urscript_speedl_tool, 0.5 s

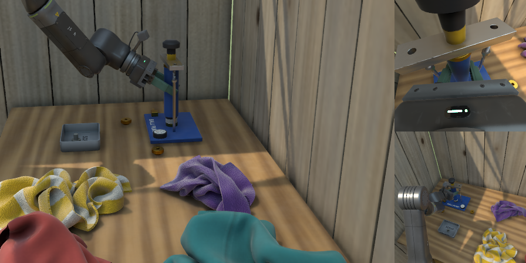R -58 454 1473, 86 51 -5, -6 0 -100, 40. Base. Camera 575, 1 37 93, 100 -2 0

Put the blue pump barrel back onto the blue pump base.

speedl(in_tool([-0.003, 0.000, 0.005, 0.00, 0.00, 0.00]), a=5)
rq_move(254)
set_base([0.000, 0.000, 0.000])
